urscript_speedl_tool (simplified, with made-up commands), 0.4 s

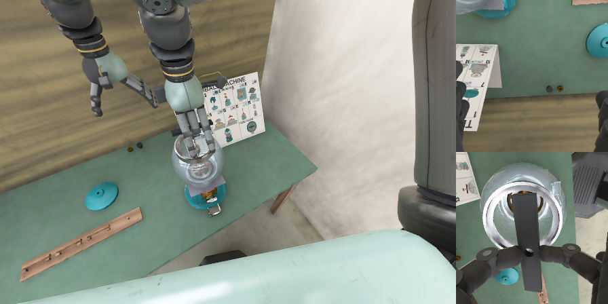R -93 322 321, 1 100 -1, 40 -1 -92, 14, tips 0 -19 129, 23 86 142, 0 13 130, -23 78 145. L -301 320 414, 0 100 -1, -93 0 -38, 126, tips 0 78 143, 23 -77 145, 0 -77 145, -23 -76 145. Base. Camera 727, 0 80 60, 100 0 0

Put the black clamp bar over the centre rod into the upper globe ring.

right: speedl(in_tool([-0.033, 0.019, 0.001, -0.01, -0.02, 0.00]), a=5)
right: rq_move(254)
right: set_thumb([0.000, 0.000, 0.000])
right: set_index([0.000, 0.000, 0.000])
right: set_middle([0.000, 0.000, 0.000])
right: set_ring([0.000, 0.000, 0.000])
left: speedl(in_tool([0.000, 0.000, 0.000, 0.00, 0.00, 0.00]), a=5)
left: rq_move(0)
left: set_thumb([0.000, 0.000, 0.000])
left: set_index([0.000, 0.000, 0.000])
left: set_middle([0.000, 0.000, 0.000])
left: set_ring([0.000, 0.000, 0.000])
set_base([0.000, 0.000, 0.000])
